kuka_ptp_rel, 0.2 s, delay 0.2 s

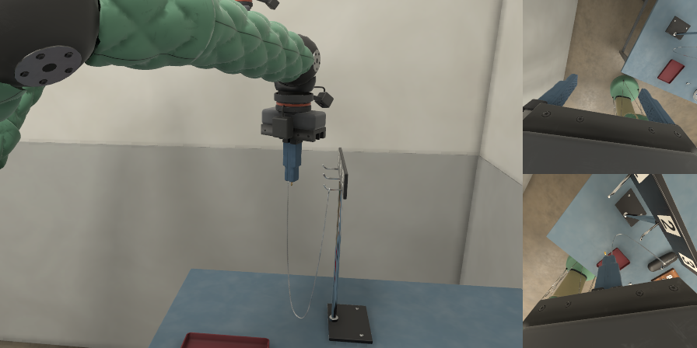R joints 128 14 -115 85 -52 81 10, 785 86 317, 0 0 -100, 78 -63 0, 0. L joints -18 135 35 90 133 -97 24, 695 438 515, 0 0 -100, 0 -100 0, 110. Torso joints 570. Camera 677 -708 558, 6 96 -29, 100 -6 0

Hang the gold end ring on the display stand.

R: PTP_REL {A1 -0.51, A2 -0.29, A3 0.14, A4 -2.43, A5 -0.16, A6 1.19, A7 -1.56}
L: PTP_REL {A1 0.05, A2 -0.03, A3 -0.01, A4 0.04, A5 -0.01, A6 -0.01, A7 0.01}
